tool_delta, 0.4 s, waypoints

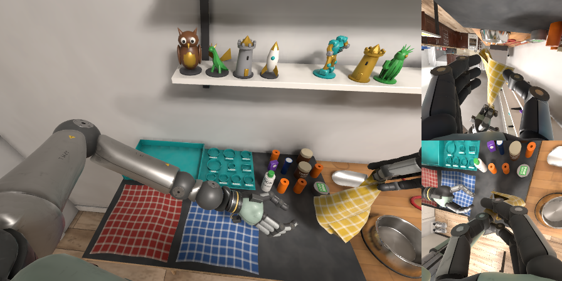R 367 324 229, -27 90 34, 96 23 15, 0, tips 0 -2 143, 23 -8 143, 0 12 150, -23 -6 143. L 214 520 230, 94 31 -11, 11 1 99, 36, tips 0 28 145, 23 -26 147, 0 -26 147, -23 -26 147. Base. Camera 650, 0 69 72, 100 0 0

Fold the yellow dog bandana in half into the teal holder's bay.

R500500500500500499501t500512493i500499500m500482493r500500500 L500500500500500500499t500499500i500500499m500500500r500500500 B500500500
